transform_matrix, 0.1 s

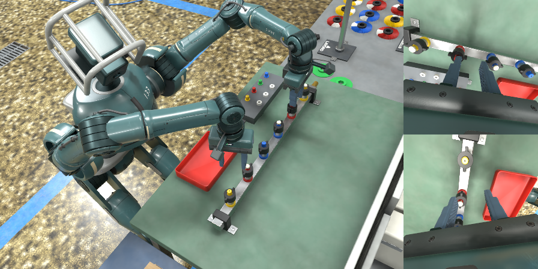R 472 -1 167, 0 -1 -100, -93 -38 1, 50. L 513 314 168, 0 1 -100, 1 -100 -1, 34. Base. Camera 828 -512 986, -44 50 -74, 82 56 -11
right matrix: 0.378 -0.926 -0.004 0.472 -0.926 -0.378 -0.009 -0.001 0.007 0.007 -1.000 0.167; gripper: 0.050
left matrix: 1.000 0.013 -0.003 0.513 0.013 -1.000 0.006 0.314 -0.003 -0.006 -1.000 0.168; gripper: 0.034
base: 0.000 0.000 0.000

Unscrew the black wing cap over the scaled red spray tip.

right matrix: 0.241 -0.971 0.002 0.487 -0.971 -0.241 -0.003 0.025 0.004 -0.001 -1.000 0.156
left matrix: 1.000 0.013 -0.003 0.513 0.013 -1.000 0.006 0.313 -0.003 -0.006 -1.000 0.168
